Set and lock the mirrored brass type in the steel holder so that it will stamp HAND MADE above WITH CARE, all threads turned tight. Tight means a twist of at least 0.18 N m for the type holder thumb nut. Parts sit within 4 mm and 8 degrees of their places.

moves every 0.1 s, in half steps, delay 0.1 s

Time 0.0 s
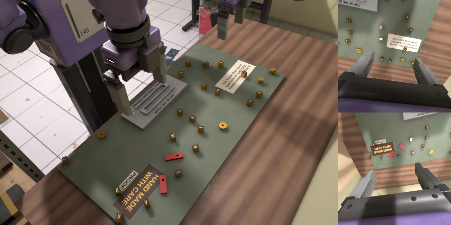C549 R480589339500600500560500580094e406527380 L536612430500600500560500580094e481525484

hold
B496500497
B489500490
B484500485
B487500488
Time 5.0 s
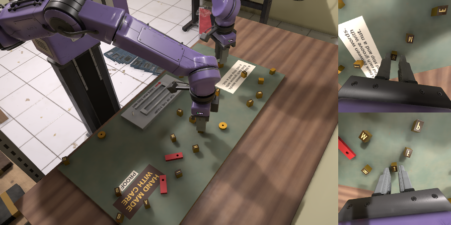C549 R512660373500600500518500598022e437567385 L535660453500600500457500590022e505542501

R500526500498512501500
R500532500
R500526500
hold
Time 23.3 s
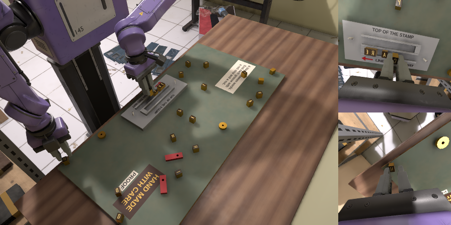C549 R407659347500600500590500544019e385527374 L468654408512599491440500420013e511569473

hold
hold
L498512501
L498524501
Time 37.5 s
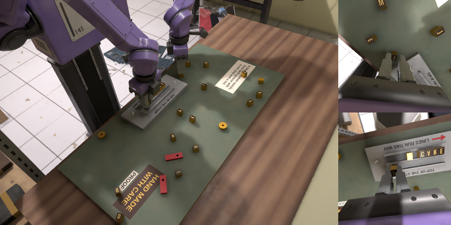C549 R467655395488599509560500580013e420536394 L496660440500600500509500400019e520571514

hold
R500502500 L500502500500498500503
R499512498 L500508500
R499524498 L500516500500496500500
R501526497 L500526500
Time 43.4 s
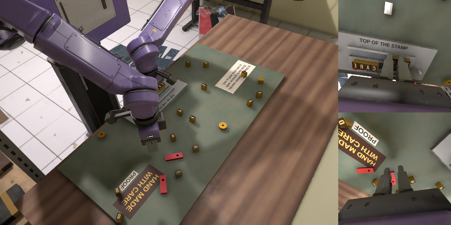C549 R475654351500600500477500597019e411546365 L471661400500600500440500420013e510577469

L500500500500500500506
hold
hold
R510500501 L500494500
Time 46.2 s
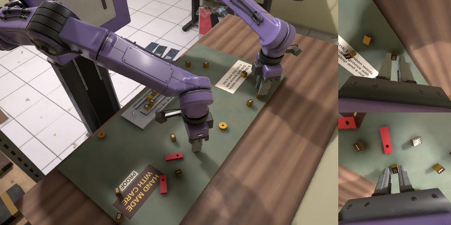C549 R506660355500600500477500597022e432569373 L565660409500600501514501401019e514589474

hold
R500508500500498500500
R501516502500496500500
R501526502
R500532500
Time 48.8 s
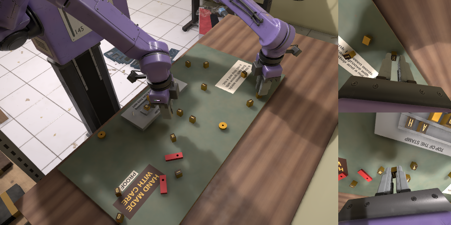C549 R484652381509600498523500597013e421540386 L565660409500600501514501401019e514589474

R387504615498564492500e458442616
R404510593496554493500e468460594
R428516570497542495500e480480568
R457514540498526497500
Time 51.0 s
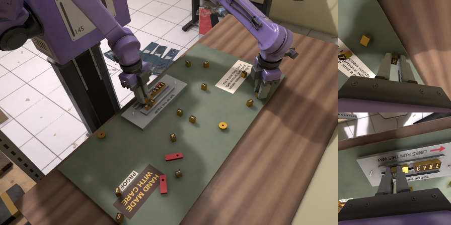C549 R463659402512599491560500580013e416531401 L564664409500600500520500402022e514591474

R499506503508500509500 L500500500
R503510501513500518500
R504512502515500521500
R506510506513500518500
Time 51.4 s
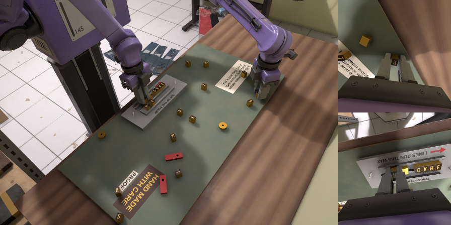C549 R463660402508599494560500580013e417533396 L564665409500600500521500402022e514591474

R509506511
R510502513
R507500512
R507500508
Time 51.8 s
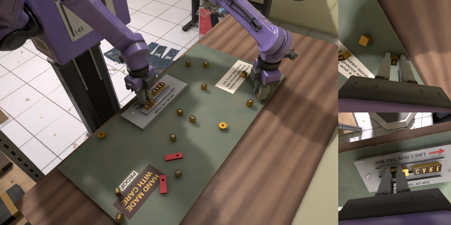C549 R464661404500600500560500580013e419537390 L564665409500600500521500402022e514591474

hold
R501500502
hold
hold
R500500500500500500510 L500500500500500500484
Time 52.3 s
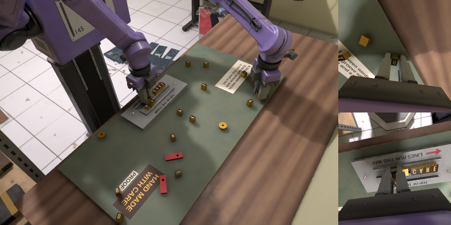C549 R465661405500600500560500580013e420537390 L564665409500600500521500402022e514591474

R500500500500500500506
hold
hold
R500498500 L500494500
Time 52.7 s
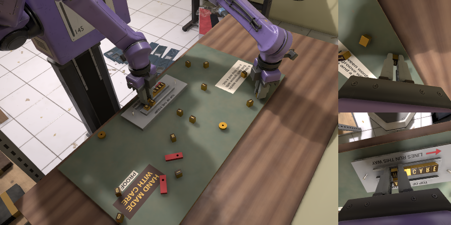C549 R465661405500600500560500580019e420537390 L564665409500600500521500402013e514592474

R499488498 L500468500
R499476498 L493442500500502500500
R497462499 L462430499499512503500
R498456492500502500500 L423436497500522504500e521446558
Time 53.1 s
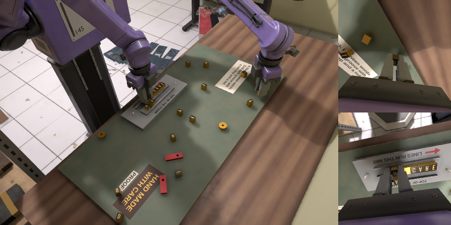C549 R465659404500600500560500580019e419536390 L564660409500600500520500402013e514589475

R495466461500512500500 L375454494500534507500e523452565
R492480421500526500500 L340472491500542507500
R489494373500540500500 L319486491501548509500
R485500343500552500500e463510431 L306494489502552511500
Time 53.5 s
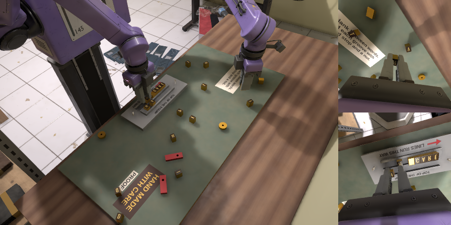C549 R465654398500600500566500575019e414533387 L546653408498600500503500400013e518581484

R482504324500558500500 L303498491503552512500
R481506318500560500500 L301500492503552512500e497488495
R481506315500560500500 L304500493503552512500e493492481
R480504313498562501500 L304500493503552510500e488496465
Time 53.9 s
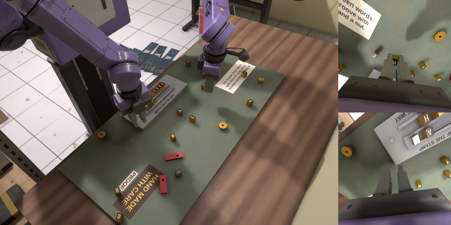C549 R462655371500600500585499552019e408535376 L516653407493600502475500403013e518577487

R482504312498562501500 L304500493503552510500
R481504310498562501500 L311502493503550510500
R482504312498562501500 L344508494503542510500
R480506313500562500500 L386514497504532507500
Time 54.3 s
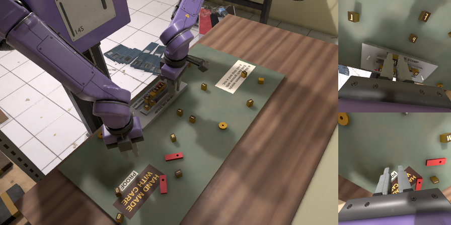C549 R459655342500600501598500522019e404541366 L486653406489599506450500414013e516576481

R483508314498560501500e494570440 L433512498
R484510323497558499500 L468508501501510502500
R485520355497548499500
R489526397497538499500
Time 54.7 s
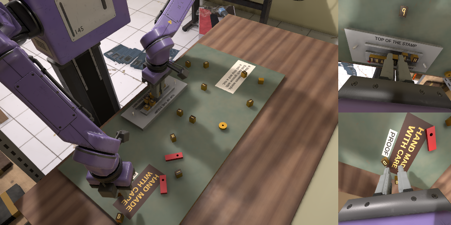C549 R456657314500600501599500489019e403551356 L475654405488599509441500420013e513576474

R494522443 L498500501
hold
R501504490
R501500497
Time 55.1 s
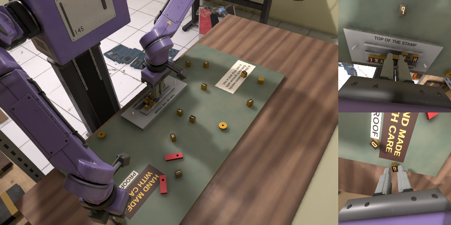C549 R455660304500600500597500477019e404559352 L475655405488599509440500420013e513576474

hold
hold
R501506502500496500503 L500512500
R502516503500492500500 L500524500e502522496
R501526502 L500528500e502524496
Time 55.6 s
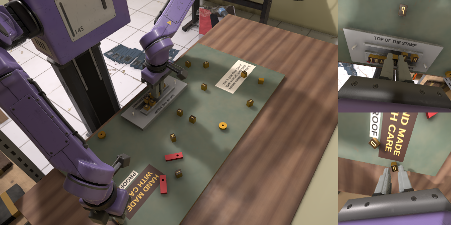C549 R455660304500600500597500477022e404559352 L475655405488599509440500420013e513576474

R501532502 L500522500e503516501
R500528500 L502514499
L503508498
L502506499495500496500
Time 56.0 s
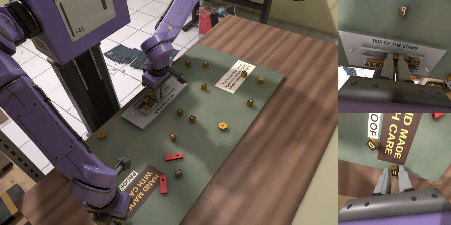C549 R455665304500600500598500480022e405562351 L475659405488599509440500420013e513579474

L500506500492500491500
L497508499487500482500
L496510498485500479500
L493510492487500482500
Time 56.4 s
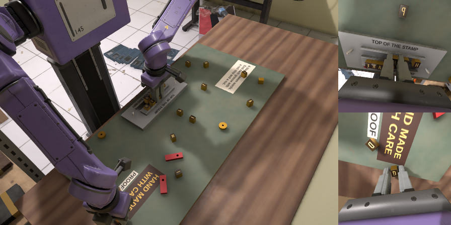C549 R455665304500600500598500480022e405562351 L475660405494600505440500420013e513579474

L491506489
L490504487
L491502489
hold
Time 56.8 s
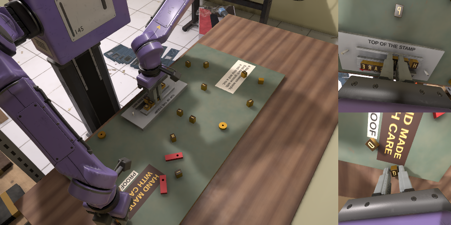C549 R455665304500600500598500480022e405562351 L473661404500600500440500420013e512577472

hold
hold
hold
R500500500500500500484 L500500500500500500510
L500500500500500500506
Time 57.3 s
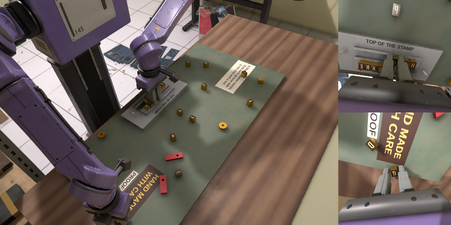C549 R455665304500600500598500480022e405562351 L473661403500600500440500420013e512577471

hold
hold
R500494500 L500498500
R500470500 L501490502
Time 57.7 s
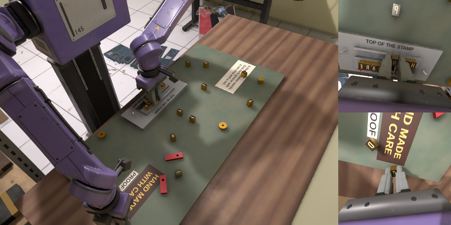C549 R455665304500600500598500480013e405562351 L473661403500600500440500420019e512577471

R501444506500498500500 L501478502e501492506
R507432531502490499500 L501462502e502488508
R512436563503478501500 L505454504500496500500e503480512
R521454604504466500500 L526462512500476500500
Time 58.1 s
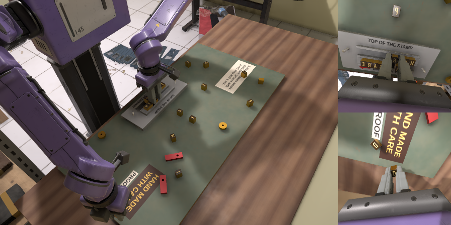C549 R456658306501600500598500482013e404558353 L473658403500600500440500420019e512576472

R529470637507458500500 L554480523500450500500
R533484658507452500500 L586494537500420500500
R533492667508450502500e508456540 L610500546500398500500e523476573
R534498671508448502500e512464539 L624502554500384500500e523480580
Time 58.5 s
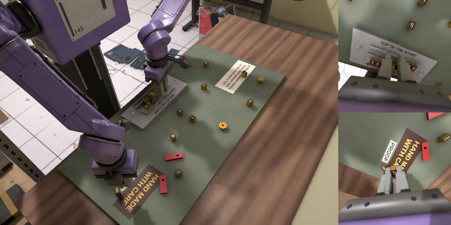C549 R460653326500600503600500505013e403548358 L482654406500600500465500407019e514572477

R534500671508448502500e519472540 L629504555500378500500e521482581
R534500671508448502500e526476543 L630504557500376500500e515482575
R533500670508448502500e531480544 L632504556500376500500e511482568
R533500670507448503500e537486545 L632502556500376500500e508486563
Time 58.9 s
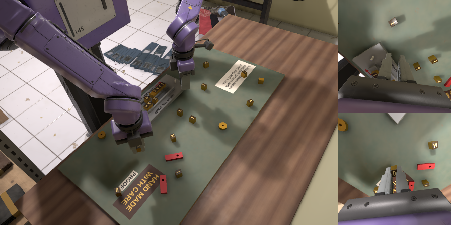C549 R466653352498600506595500532013e406543365 L502655415500600500529500404019e517569490

R533498670507448503500 L632502556502376499500e505490555
R533500670507448503500 L630502557502376499500
R533500670508448505500 L633504557502376499500
R531502671508448505500 L632504556500376500500
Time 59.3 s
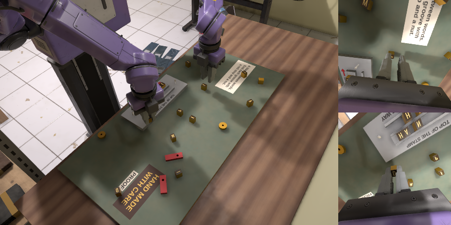C549 R471653379494599508582501557013e412541373 L522655423500600500582500443019e518567499

R531502666508450505500 L632504556500376500500e501498525
R525508637505458504500 L632506556500376500500e501502518
R518512604504468502500 L626510554502380499500e503510510
R511512561 L602518545502398499500e503510501
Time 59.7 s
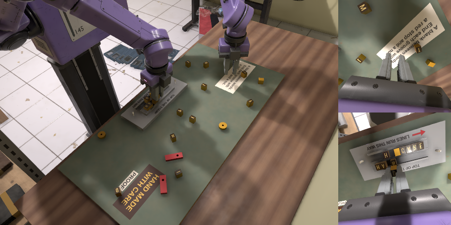C549 R476653403489599509564501577013e421542382 L543656432499600500600501507019e519566504

L573524531502422499500
L541520517499452498500
hold
hold
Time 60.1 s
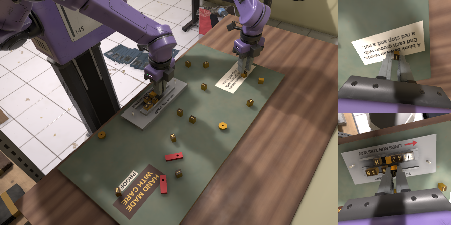C549 R477655408488599509560500580013e424544385 L555659437500600500588500547019e519568503

hold
L500500500
hold
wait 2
R499512498 L500508500500494500503
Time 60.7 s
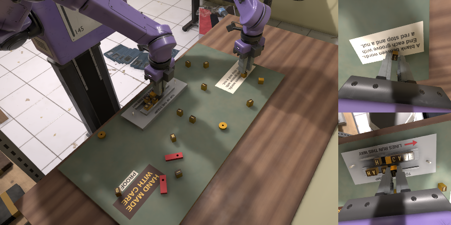C549 R477655408488599509560500580013e424544385 L555660437500600500587500549019e519568504

R499524498500498500500 L500516500501490502500
R501528497 L501528502501490502500
R502522499 L500532500
R503514498 L500526500
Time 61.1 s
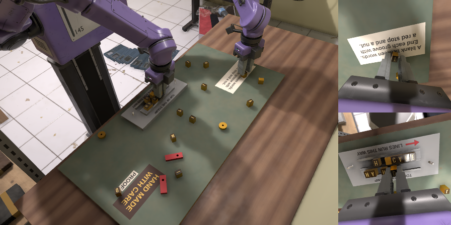C549 R477658408488599509559500580013e425545385 L555662437499600500585501552022e519568503

R503508498
R503506498497500495500
R499506498494500490500
R497508499488500484500
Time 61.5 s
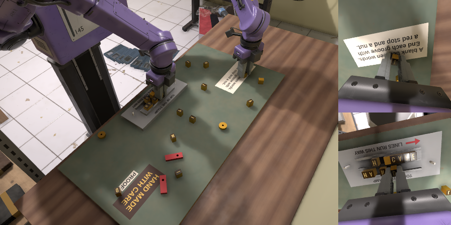C549 R477659408489599508559500581013e426546385 L555665437499600500585501553022e520570501

R496510498485500479500
R493510492487500482500
R491506489
R490504487
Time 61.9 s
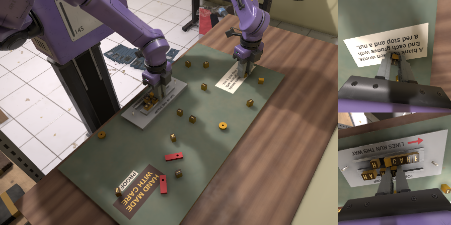C549 R477661408499600501559500580013e425542391 L555665437499600500585501553022e520570501

R490502487
hold
hold
hold
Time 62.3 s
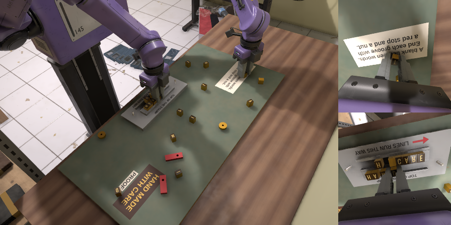C549 R475661406500600500559500581013e424541391 L555665437499600500585501553022e520570501

hold
R500500500500500500510 L498500501502500499484
R500500500500500500506
hold
L500500500
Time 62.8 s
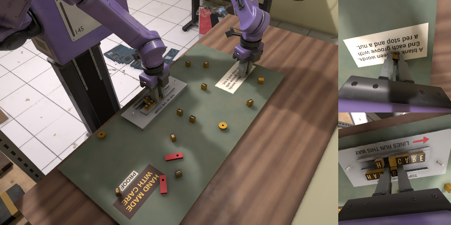C549 R475661406500600500559500581019e424541391 L555665437500600500585500553013e519570501

R498494501 L500484500
R498484501e490494492 L500456500
R498470501 L484436493497498499500
R498458501 L454430481497494499500
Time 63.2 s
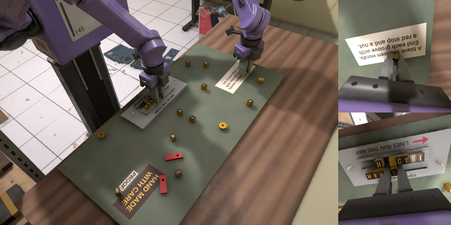C549 R475660406500600500559500581019e424541391 L555662437500600501585500553013e519569502

R505458481500492500500 L414444466496490498500e482448509
R515472447500476500500 L376462449496486498500e479448492
R527488402500458500500 L349480437495482496500e476446475
R537500361500440500500 L334490430495480496500e470446455
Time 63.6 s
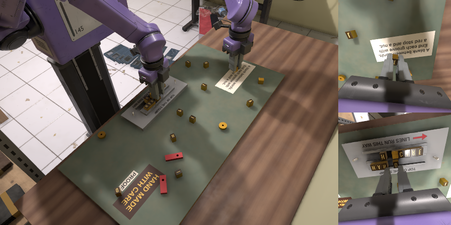C549 R476654402500600500554500584019e420539388 L542653432502600498582500558013e517561503

R544504333500428500500 L328496429493480497500
R545506320500422500500 L326500430493480497500
R545506316500418500500 L325500431493482497500e446448411
R546506313497418499500 L325500431493482497500e435452401
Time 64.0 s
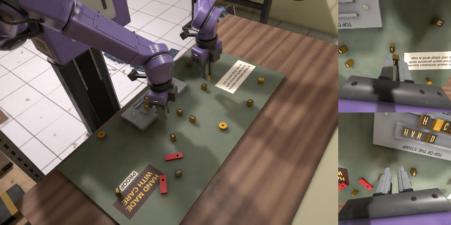C549 R483655377500600501519499598019e417547371 L516652421505600495575499566013e511552495

R548508312497418499500 L325500431495482496500e424456394
R546510310497418499500 L326500430495480496500e412462390
R541516332499426498500 L326500430494480494500e400468390
R529524370499440498500 L326502430494480494500e390476391
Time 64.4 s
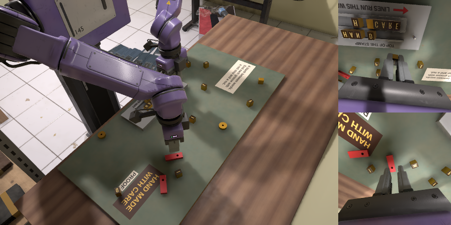C549 R491656348500600501475499597019e416562358 L489652410508599493568499573013e500545479

R519526416499458498500 L343506438495482496500e395486404
R512518458 L373512453496486498500e411498423
L413514468e438504448
L455510483497496499500e466504471
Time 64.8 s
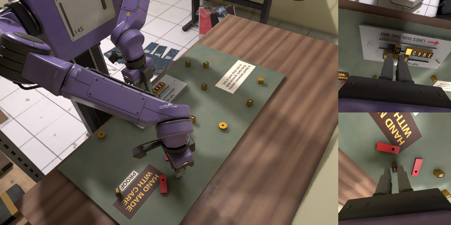C549 R493659334500600501454499589019e418574356 L465653401512599492561499580013e483542463

L481506493
hold
hold
R500500500
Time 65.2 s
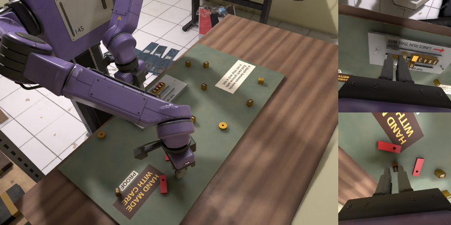C549 R494660334500600500453500588019e418575356 L461655399512599492560500580013e479542459

hold
R499504503500502500503 L500506500
R500512504500508500500 L500518500
R499522505500510500500 L502526499
R500530504 L502524499
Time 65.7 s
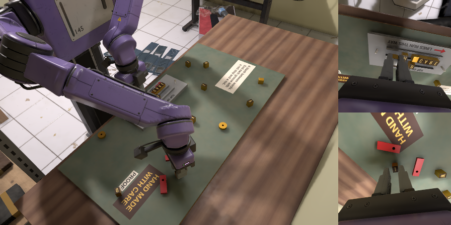C549 R494661335500600500455500589022e418575356 L461656399512599492560499580013e479543459

R498530501 L500516500
L497510502
R500510500 L495506503501500502500
L497506502504500507500
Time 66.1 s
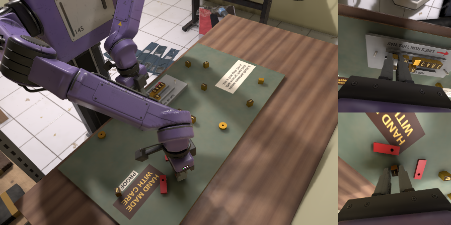C549 R494665335500600500457500590022e419577356 L461659399512599492560500580013e478544457

L500508500508500514500
L503512501514500519500
L508512505515500521500
L508508509
